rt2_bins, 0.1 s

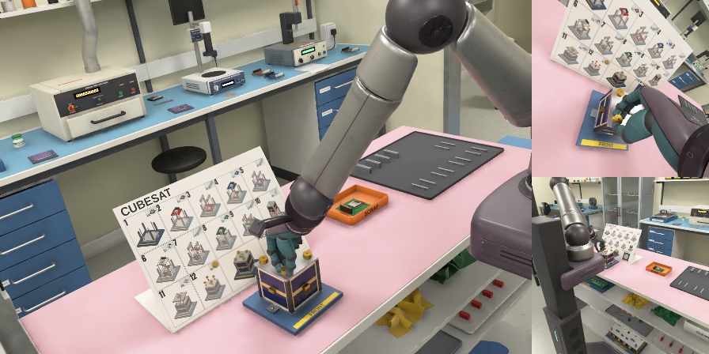R 462 305 987, 0 0 -100, 98 -20 0, 11, tips 15 33 123, 24 58 125, 6 59 125, -10 43 56, -22 42 51. Base. Camera -223 833 1585, 73 -55 -41, -64 -75 -14

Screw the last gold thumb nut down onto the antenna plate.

0 128 128 127 128 128 83 255 128 128 128 128 128 128 128 128 128 128 128 128 128 128 128 128 128 128
